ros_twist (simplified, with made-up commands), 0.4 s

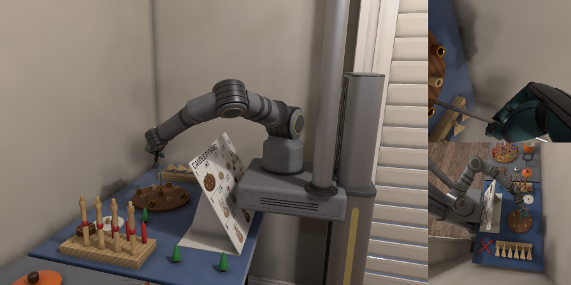R 526 -44 183, -18 -78 -60, 95 -29 10, 0, tips 12 33 105, 15 41 105, 5 37 57. Base. Camera -5 1032 537, 27 -93 -25, -96 -28 0

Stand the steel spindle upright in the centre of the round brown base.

twist: {linear: {x: 0.000, y: 0.007, z: -0.024}, angular: {x: -0.03, y: 0.00, z: 0.00}}
gripper: {position: 0.000}
thumb: {thumb_x: 0.000, thumb_y: 0.002, thumb_z: 0.000}
index: {index_x: 0.000, index_y: 0.000, index_z: 0.000}
middle: {middle_x: 0.000, middle_y: 0.000, middle_z: 0.000}
cmd_vel: {linear: {x: 0.000, y: 0.000}, angular: {z: 0.000}}
